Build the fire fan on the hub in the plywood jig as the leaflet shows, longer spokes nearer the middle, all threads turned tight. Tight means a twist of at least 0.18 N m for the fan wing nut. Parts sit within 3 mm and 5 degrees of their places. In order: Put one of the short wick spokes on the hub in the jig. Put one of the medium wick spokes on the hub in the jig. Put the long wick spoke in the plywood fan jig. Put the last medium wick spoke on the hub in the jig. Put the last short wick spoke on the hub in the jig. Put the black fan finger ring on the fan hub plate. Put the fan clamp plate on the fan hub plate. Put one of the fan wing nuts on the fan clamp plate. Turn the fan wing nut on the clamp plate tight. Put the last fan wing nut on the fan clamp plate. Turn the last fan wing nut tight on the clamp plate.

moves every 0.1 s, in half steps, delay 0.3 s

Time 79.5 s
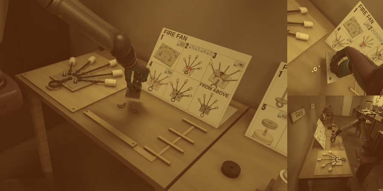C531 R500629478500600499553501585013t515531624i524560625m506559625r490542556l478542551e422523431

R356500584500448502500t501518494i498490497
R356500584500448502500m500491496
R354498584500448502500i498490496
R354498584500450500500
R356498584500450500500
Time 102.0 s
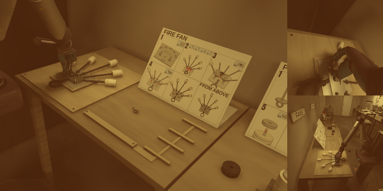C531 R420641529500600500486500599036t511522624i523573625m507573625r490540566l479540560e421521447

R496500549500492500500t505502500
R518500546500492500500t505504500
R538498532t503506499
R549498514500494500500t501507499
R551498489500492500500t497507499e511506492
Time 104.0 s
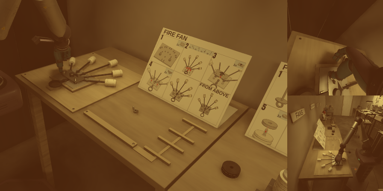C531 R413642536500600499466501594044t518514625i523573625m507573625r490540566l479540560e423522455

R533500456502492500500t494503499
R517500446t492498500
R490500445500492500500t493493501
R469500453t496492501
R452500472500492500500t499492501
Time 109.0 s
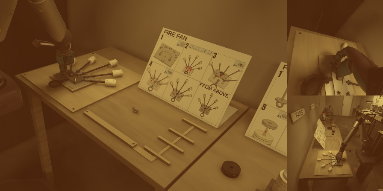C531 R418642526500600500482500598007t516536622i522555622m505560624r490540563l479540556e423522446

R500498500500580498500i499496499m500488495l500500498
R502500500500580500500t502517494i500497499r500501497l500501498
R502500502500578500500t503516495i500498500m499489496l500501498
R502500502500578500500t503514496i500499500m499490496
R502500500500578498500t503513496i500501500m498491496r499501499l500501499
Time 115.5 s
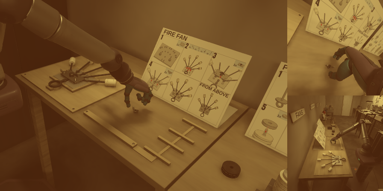C531 R507643469500600500591500542052t514513624i524580625m507580625r491540566l479539559e428538409

R496526499t500509500i500489500m500488500
Rt500509500i500490500m500490500
Rt500509500i500496500m500495500
R498500500t500503500i500497500m500497500
Rt500503499m500497499
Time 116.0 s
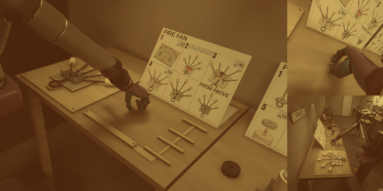C531 R506650469500600500591500542021t515528624i524564625m507564625r491540566l479539559e432539413

Rt501511496i499493498m499492497r499500498l500501498
Rt502519492i498491496m499490494r500500497l500500497
Rt502516494i498493497m499492496l501500497
R498494498t501512496i499494498m500493497r500500497l501501497
R498472498t500509498m500493498r500500497l501501498
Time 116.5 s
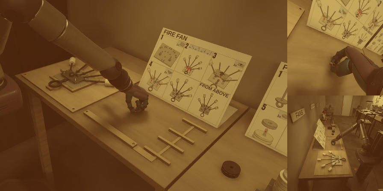C531 R506651469500600500591500542010t515533624i524558625m507558625r490540565l479539559e432539413

R498444500t500510497l500500498
R494406503500498500500i499495498r500500497l500500498
R481382509500494500500t500510497i499496499m499494498l500500498
R448388529500484500500t500509497i499497499m499495497r500501497l500501498
R409414550500474500500
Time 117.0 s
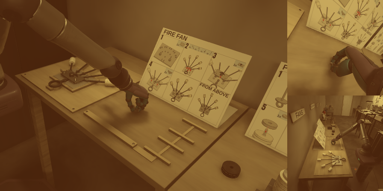C531 R506648469500600500591500542008t515533624i524556625m506557625r490540561l479540555e431538412

R378450572500464500500t500510497i499496499l500501499
R362476581500458500500t500511497m500494498r499501499l500501499e457470495
R355490586500456502500t501513496i499494498m500493497r499501499e466476502
R351496587498454502500l500501499e475478506
R351500587498454502500t501511497r500501499e481482509
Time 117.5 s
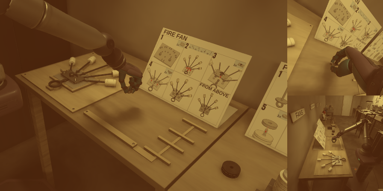C531 R496630475500600500586500551008t515533624i524557625m506557625r491541557l479540552e419533406

R349500589500454502500i499495498m500493497e488484514
R351500589500454502500e494484521
R351500587500456502500t500510497i499496499e500486526
R358502583500458502500m500494498e506484534
R369504575500460502500e509484541
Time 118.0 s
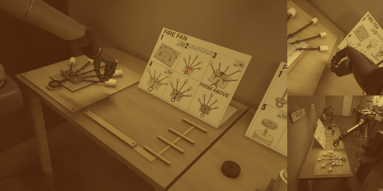C531 R469629492500600499567501574008t515534624i524556625m506557625r490542556l478542551e413528408

R391520563500466502500t500509498e511478561
R415538549500474502500t500508498i499497499e506470584
R445552532500484500500t500507498m499495498e496460606
R469552518t500507498i499498499e478454619
R485536507t500506498m500496498l500500501e474462596
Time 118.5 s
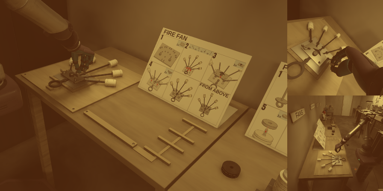C531 R443629508499600499544501590008t515533624i524556625m507557626r490542556l478542551e414524415

Rr500500501e478476559
R495506497500498502500
R497500496t500508498
Rt500509498i499497499m499495498
Rr500501499
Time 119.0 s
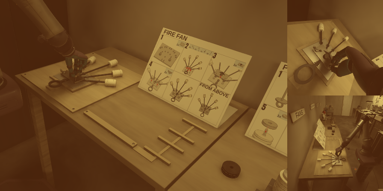C531 R436638513500600499538501593009t515533624i524557625m506557626r490542556l478542551e412517434

hold
Rl500500499
R498502498t500507498e511506492
R493514495496498503500e492492534
R493516495498498502500l501500500e459476580
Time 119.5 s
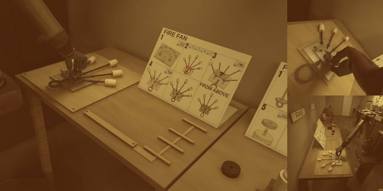C531 R436638512499600499538501593009t515533624i523557625m506557626r490543557l478542552e410516436

R500504498504500497500e427464604
R500498500500500500500t500507498m500496498e503502493
Re529516456
hold
hold
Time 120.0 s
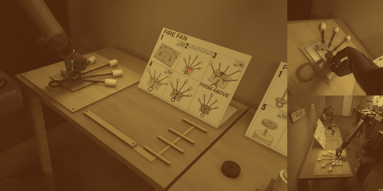C531 R435640512498600498537503593009t515533624i523556625m506556625r490543556l478542551e407513444

hold
hold
Rt500509497m500495498
R498500498e520512474
R498498498502500498500e548536435
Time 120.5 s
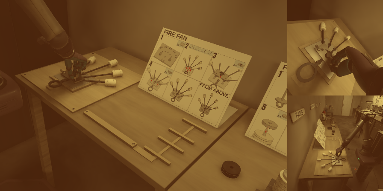C531 R435639512498600498537503593009t515533624i523556625m506557625r490543556l478542551e410515439

R502488500506502497500i500496499e563556398
R504484499507502495500t500510497m500494497e553552408
Ri499495498e530534440
Rm500493497
Rm500494497
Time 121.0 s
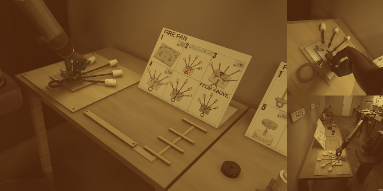C531 R435639512498600498537502593009t515533624i523557625m506557625r490543556l478542551e415519432

Ri499496499
hold
hold
R500500500500500502500e500500502
R502504500500504510500e506504501
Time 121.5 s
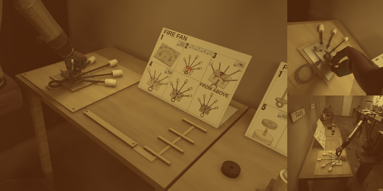C531 R436638512500600501538499593008t515533624i524556625m506557625r490543556l478542551e419523424

R504506499499508516500
R502510500498508514500
R500512500
R498512500499502504500
R500512498e510504508
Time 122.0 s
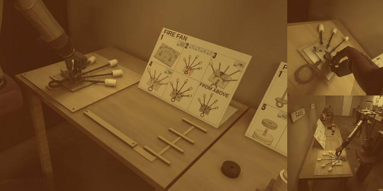C531 R436638512497600501539501592008t515533624i524556625m507557625r490543556l478542551e420524424

R500512498e514510500
R500510498e517514495
hold
Rt501509497
hold
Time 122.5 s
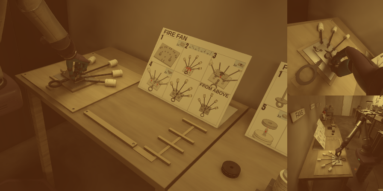C531 R436641512493600500541503591008t515533624i524556625m507557625r490543556l478542551e422525425

hold
R498500500
Rt501511497
R498500498500504500500i499495498m499493497
R498502498500518500500t501512497e514516485
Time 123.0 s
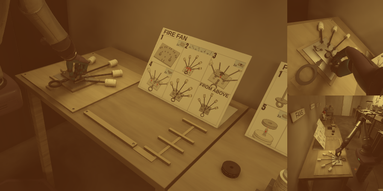C531 R436641512492600500541503591009t515533624i524556625m507557625r490543556l478542551e423526425

R498500498500534500500
R500500498500552500500
R500500498500572500500e547542492
R500500498502586500500t502510497m500493497
R500500498502590498500
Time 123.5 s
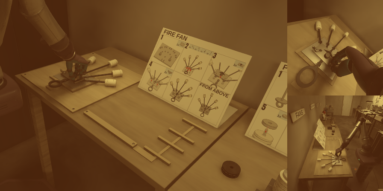C531 R436642512492600500550504587008t514534624i524556625m506557625r490543556l478542551e425527423

R500500498502578498500t502509497i499496498
R500500498500554498500
Ri499497499
Rt502512497i499496499
Rt502511497
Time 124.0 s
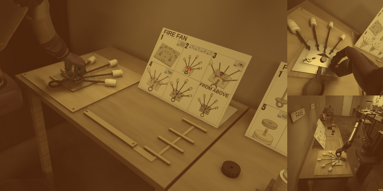C531 R436642512494600505586503551008t514533624i523556625m506557625r490543556l478542551e432533426

Rt502509498i499497499m500494498
Rt502508498
R500500500t501505499i500498500m500497499
Rt500501500i500499500m500499500
R500500500500500498500t500499500i500502500m500502500e504504501
R500498502497500496500t500497500i500504500m500504500e503504506
R502498502497500494500t500493500i500510500m500510500r500499501l500499501e504500511
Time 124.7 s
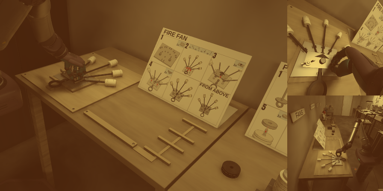C531 R436641512494600505590503543009t515533624i523556625m506557625r490543556l478542551e433532430

R503496504495500495500t500486500i500516500m500516500r500500503e500496514
R504494501495500493500t500488500i500513500m500512500r500498506l500498505
R504494501495500493500t500495500r500499503l500499504
R502494502495500493500r500497504l501498504
R502496502r500499505l501498503
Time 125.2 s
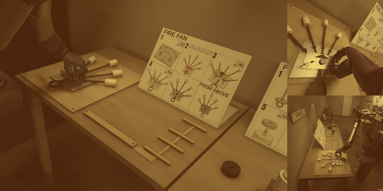C531 R437641513497600503590502543032t514522625i523569625m506570625r490543558l478541552e434532431

Rl501499503
Rr500500502
Rr500500501
Rl500501501
hold
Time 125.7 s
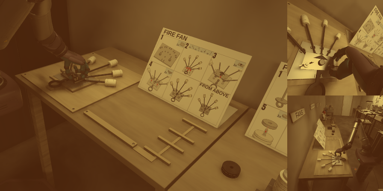C531 R438641513500600500590500543038t515520624i524573625m507573625r490540565l479538558e433531434

hold
hold
R498500498
hold
hold
R500500498
hold
R500500498
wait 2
R495500505
R493498516
R497498527
R505498538
R518500535500498500500
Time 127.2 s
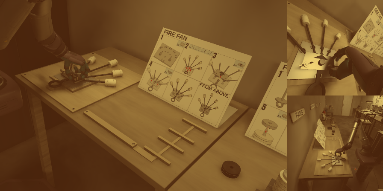C531 R437641513500600500590500543038t515520624i524573625m507573625r490540566l479539559e433532434

R536500530e518516509
R547500512t502502500e512514488
R552500495500496500500e505510471
R542500472t502504500e494502456
R529500456500496500500t500505499
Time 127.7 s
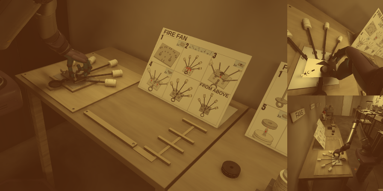C531 R440641519500600500590500544041t514517625i524573625m507573625r490540566l479539559e436533439

R507500448502496500500t498505499
R487500446500494500500t496504499
R466500457500494500500t494502500
R449500472500492500500t493499500
R443500500500492500500t495496500
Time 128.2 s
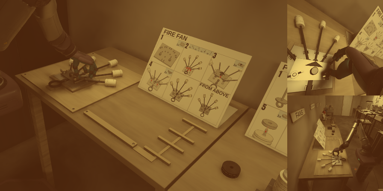C531 R446641514500600500589500546036t520522624i524573625m506573625r490540566l479539559e435534432

R449500521500492500500t498495500e513504530
R464500541500492500500t500495501
R485500551500492500500t502496501
R509500551500492500500t503496501
R528500544500492500500t504498500
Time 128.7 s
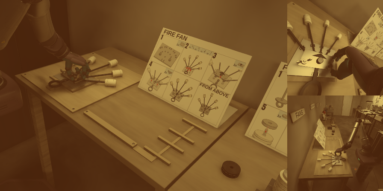C531 R438641512500600500587500550036t511523623i524573625m506573625r490540566l479539559e432531430

R543500525500492500500t505501500
R549500504502492500500t505503500
R545500480502492500500t504506500e495506458
R536500461502492498500t501507500e487500446
R516500451500490498500t497508499e478496443
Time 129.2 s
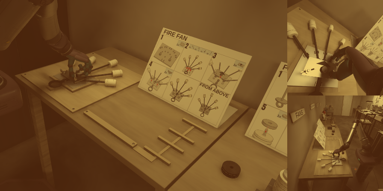C531 R441641520499600500584501555044t514514625i524573625m506573625r490540566l479539559e436534436

R495500446500490498500t494506499e472490446
R473500452500490500500t492502499e473488460
R455500465500490500500t491498500e481490475
R445500489500488500500t492495501e493494497
R444502514500488500500t496493501e507500519
